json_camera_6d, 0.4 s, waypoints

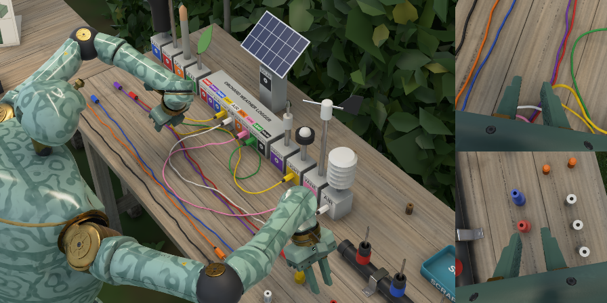R 213 303 1576, 30 89 34, -82 42 -39, 27. L -188 -79 2017, -28 39 87, 73 -50 46, 27. Base. Camera 2279, -3 -71 -71
{"right": {"position": [0.213, 0.303, 1.576], "rotation": [0.495, 0.161, -0.854, -0.816, 0.424, -0.393], "gripper": 0.027}, "left": {"position": [-0.188, -0.079, 2.017], "rotation": [-0.623, -0.769, 0.144, 0.729, -0.503, 0.464], "gripper": 0.027}, "base": [0.000, 0.000, 0.000]}

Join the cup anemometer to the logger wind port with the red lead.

{"right": {"position": [0.213, 0.302, 1.576], "rotation": [0.496, 0.159, -0.854, -0.815, 0.425, -0.394], "gripper": 0.027}, "left": {"position": [-0.188, -0.079, 2.017], "rotation": [-0.620, -0.771, 0.145, 0.732, -0.501, 0.462], "gripper": 0.027}, "base": [0.003, 0.015, 0.000]}
